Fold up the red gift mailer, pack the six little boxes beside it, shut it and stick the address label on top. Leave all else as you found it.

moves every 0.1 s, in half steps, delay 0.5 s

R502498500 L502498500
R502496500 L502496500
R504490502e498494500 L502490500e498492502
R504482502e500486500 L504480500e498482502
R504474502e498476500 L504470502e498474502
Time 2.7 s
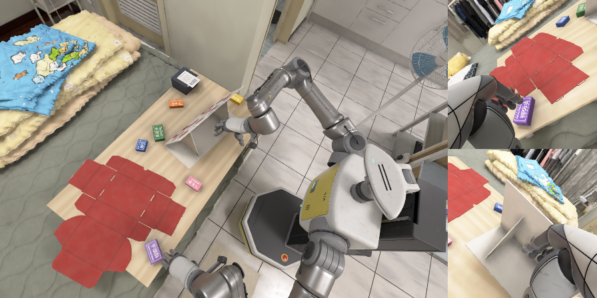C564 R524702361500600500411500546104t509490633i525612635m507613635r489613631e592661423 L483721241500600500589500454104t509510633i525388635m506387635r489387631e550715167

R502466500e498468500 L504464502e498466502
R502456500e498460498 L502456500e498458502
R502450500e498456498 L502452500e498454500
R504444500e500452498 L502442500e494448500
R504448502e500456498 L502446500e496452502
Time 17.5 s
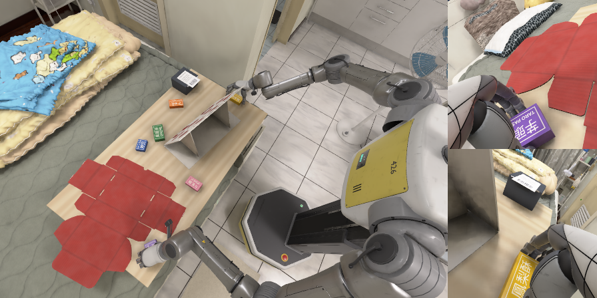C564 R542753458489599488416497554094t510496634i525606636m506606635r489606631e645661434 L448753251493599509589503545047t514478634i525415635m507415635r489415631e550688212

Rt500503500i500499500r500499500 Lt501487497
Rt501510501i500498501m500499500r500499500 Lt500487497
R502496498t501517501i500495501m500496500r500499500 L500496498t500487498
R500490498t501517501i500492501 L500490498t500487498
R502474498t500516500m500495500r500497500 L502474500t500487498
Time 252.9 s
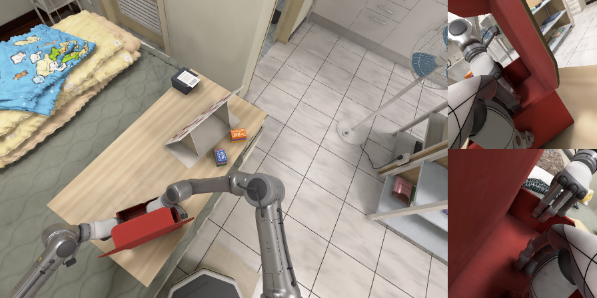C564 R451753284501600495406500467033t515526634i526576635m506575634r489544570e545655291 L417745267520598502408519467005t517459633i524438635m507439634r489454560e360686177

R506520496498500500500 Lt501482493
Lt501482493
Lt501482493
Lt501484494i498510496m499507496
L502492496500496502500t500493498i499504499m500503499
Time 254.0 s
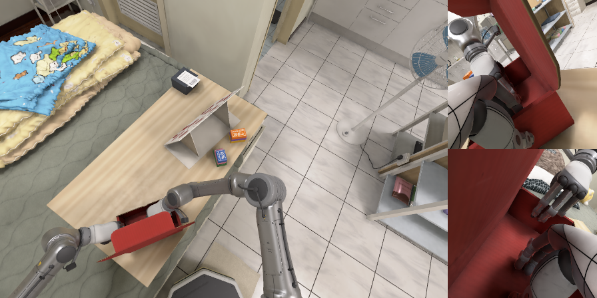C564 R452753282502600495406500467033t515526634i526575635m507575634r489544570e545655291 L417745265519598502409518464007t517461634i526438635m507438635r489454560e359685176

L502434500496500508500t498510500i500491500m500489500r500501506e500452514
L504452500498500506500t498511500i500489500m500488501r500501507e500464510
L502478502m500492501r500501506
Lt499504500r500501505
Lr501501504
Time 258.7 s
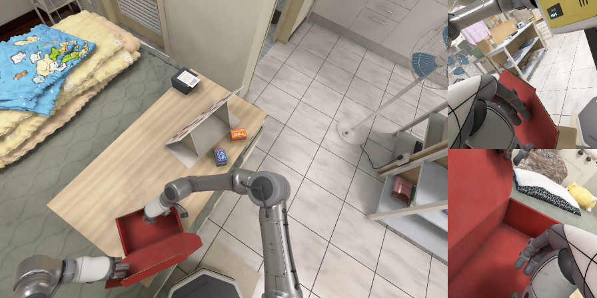C564 R452737285502600495408500461035t514525634i526576635m507576635r489544571e547644290 L425716237528596494405527487035t514475634i527424636m507423635r490456571e353672160

L493492524
hold
R502498496
hold
hold
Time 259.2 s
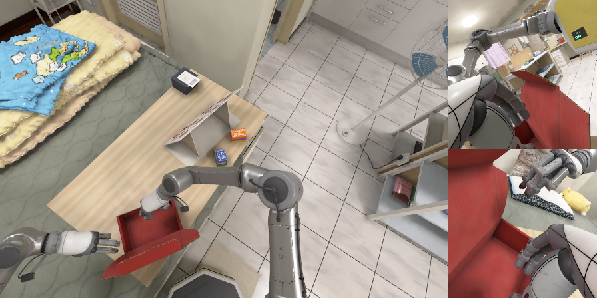C564 R453724287502600495408500461035t514525634i526576635m507577635r489544571e550635287 L417709255549587492413548488035t514475634i525424636m507423635r490456571e357679174

hold
R502500500
hold
hold
hold
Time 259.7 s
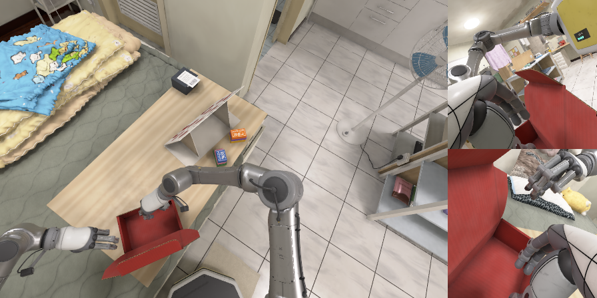C564 R453724286502600495408500461035t514525634i526576635m507577635r489544571e549635288 L417709256549587493413548488035t514475634i525424636m507423635r490456571e357678175

Rt500499501i500502501
Rt498492502i500511502m500506501r500498505
Rt497480502i500521502m500518502r500500526
Rt496474500i499530499m500526501r499529553
Rt496475497i499521498m500528499r498559553
Rt498483497i499512498r499567530
Ri500505499m500510499r501536507
Rr502516498
Rr501507499
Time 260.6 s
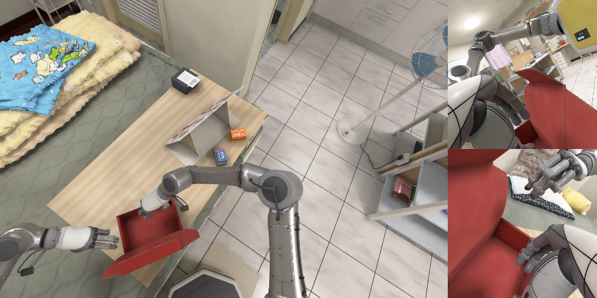C564 R453724287502600495408500461063t512511636i526593638m507589637r489541589e549635288 L417709256549587493413548488035t514475634i525424636m507423635r490456571e357678175

R528492511498510502500t501506501i500498500m500497500r500500499 L474500505498498502500
R573482533498528502500t501509501i500495500m500493500r500493500 L423500519498496504500
R610476548496542504500t502511501i500492500m500490500r500489500 L395498522494484514500
R624472554496546504500t502510500i500495499m500489500r500489500 L400496513483466529500e490454486
R622474556496546504500t502510500i500497498m500489500r500490500 L416498501475452541500e485434469
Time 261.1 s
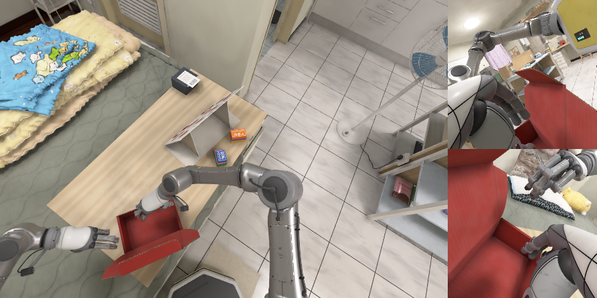C564 R453724287502600495408500461104t509490633i525611635m507613636r489609632e549635288 L417709256549587493413548488035t514475634i525424636m507423635r490456571e357678175

R618474562498548504500t501503500i500496499m500490500r500496500 L426498495474446547500
R607480574498548502500t501503500i500493500m500496500r500497500 L446498494481456539500
R595486587496548500500t500502500i500496500m500497500e567500474 L472496497489476522500
R583494601496548500500i500497500e551516486
R574498611498548500500t500501500i500501500r500499500e530516493
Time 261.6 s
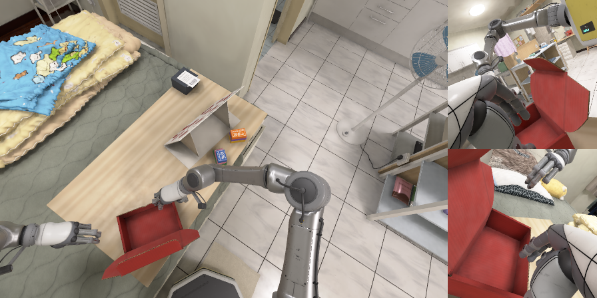C564 R474719297497600492401497489080t511504634i525600636m507601636r489598632e577630282 L397710260538592492411534470035t514475634i525424636m507423635r490456571e355671172

R568500612500548498500t500506500i500497500m500497499e510508498
R564496612500546498500t500501500i500499500m500500499e500510504
R564496612500546498500t500503500i500498500m500499500e494512508
R566498614500548500500t500498500m500502501
R564500614500548500500
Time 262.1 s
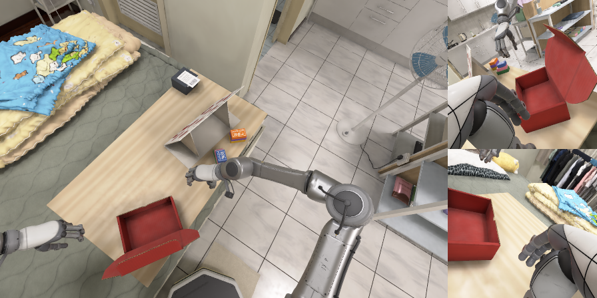C564 R499716318492599492406495532069t512508634i525594636m507593636r489594631e595631275 L387710259520597488417511446035t514475634i525424636m507423635r490456571e354663168

R564498614500548498500m500501500
R562498614500548498500
R562496614502548498500
R562498612502548498500
R562498614502548498500
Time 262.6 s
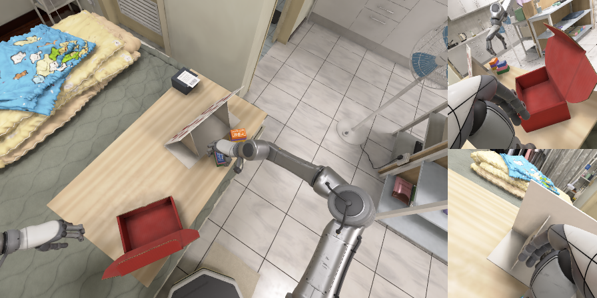C564 R516716348489599494427496568066t512511634i525593636m507592636r489593632e594633276 L387710259520597488416511446035t514475634i525424636m507423635r490456571e354663167

R553518600502542498500
R537556573502530498500
R521566541502518498500
R507540516
R498506502504502498500
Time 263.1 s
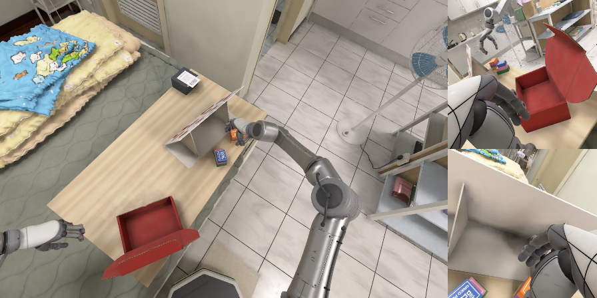C564 R533716377487599497462498592067t512510634i525592636m507593636r489593632e583638283 L387710259520597488416510446035t514475634i525424636m507423635r490456571e354663167

hold
hold
R498500498 L500500498
R500500498
L500500496
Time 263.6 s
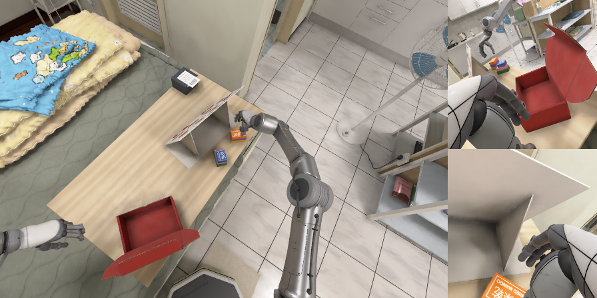C564 R541726392487599499480499598067t512510634i525592636m507593636r489593632e576648287 L387710259520597488416510446035t514475634i525424636m507423635r490456571e354663167

hold
hold
hold
hold
R504538498500502500500
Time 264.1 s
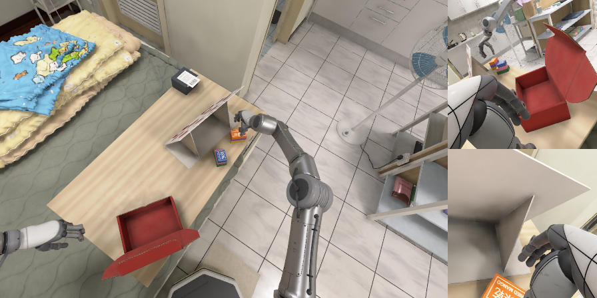C564 R540726391488599500480498598067t512510634i525592636m507593636r489593632e576648287 L387710259520597488416511446035t514475634i525424636m507423635r490456571e354663167

R506578498500504500500
R506602496
R504596498
R500584496
R500566496
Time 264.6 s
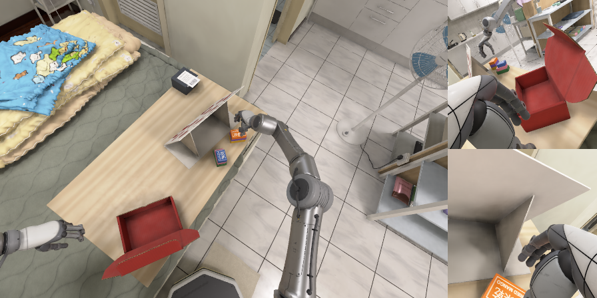C564 R541728392488599500481498598067t512510634i525592636m507593636r489593632e576650288 L387710259520597488416511446035t514475634i525424636m507423635r490456571e354663167

R500538496
R500512496
hold
R500496496
hold
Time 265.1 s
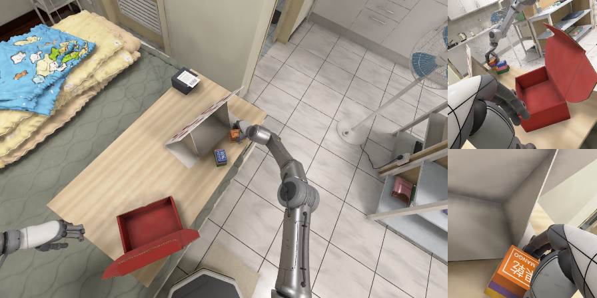C564 R541751392488599499482498598067t512510634i525592636m507593636r489593632e574667290 L387710259520597488416510446035t514475634i525424636m507423635r490456571e354663167

hold
R500496496
R498494494
hold
hold
hold
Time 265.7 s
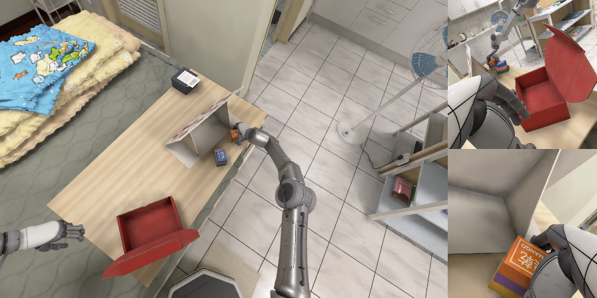C564 R541753392488599500482498598067t512510634i525592636m507593635r489593632e574669290 L387710259520597488416511446035t514475634i525424636m507423635r490456571e354663167

Rt500502500i500498500m500497500r500497500
Rt501504500i500497500m500495500r500495500
Ri500497500m500495500r500495500
Rt501504500i500496500m500495500r500495500
Rt501504500i500496500m500495500r500495500
Ri500496500m500495500r500495500
Rt501504500i500495500m500495500r500495500
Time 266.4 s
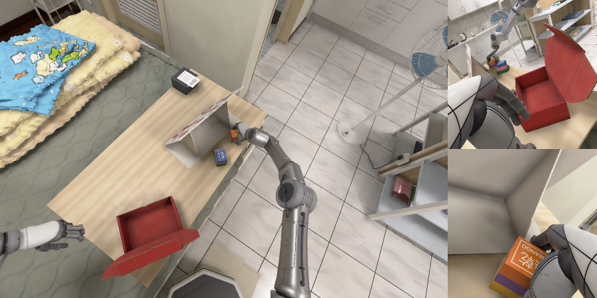C564 R541753391488599500482498598063t512511634i525591636m507590636r489591632e574668290 L387710259520597488416511446035t514475634i525424636m507423635r490456571e354663167

Rt501504500i500495500m500499500r500495500
Rt501504500i500494500r500495500
Rt500499500i500494500r500499500
Rt500503499i500497499m500498499r500499499
Rt501511498i500495498m500496499r500498499
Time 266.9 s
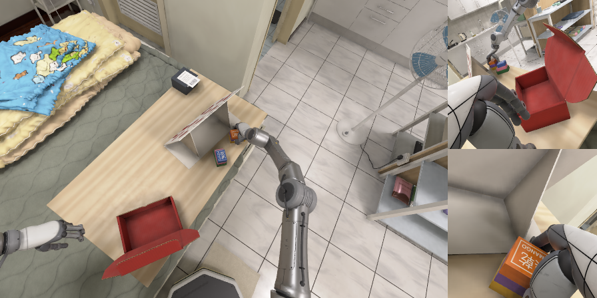C564 R541753391488599500482498598051t513517634i525585636m507583636r489583632e574668290 L387710259520597488416511446035t514475634i525424636m507423635r490456571e354663167

Rt501519497i499493498m500494499
Rt501518497i499491498
Rt501518497m500495499
Rt501518497i500490499
Rt501517497
Rt501518497
